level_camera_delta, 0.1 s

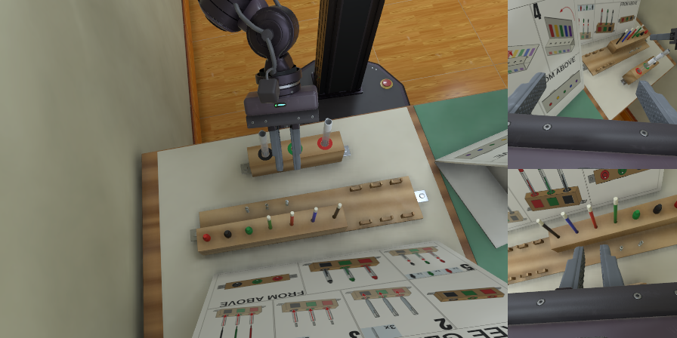R 1 542 252, 6 76 -64, -100 9 1, 18. L 434 427 381, -61 51 -61, -79 -33 52, 110. Base. Camera 1426, -10 91 41, 99 11 0

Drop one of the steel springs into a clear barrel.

R495530483518506502500 L500500500 B500500500
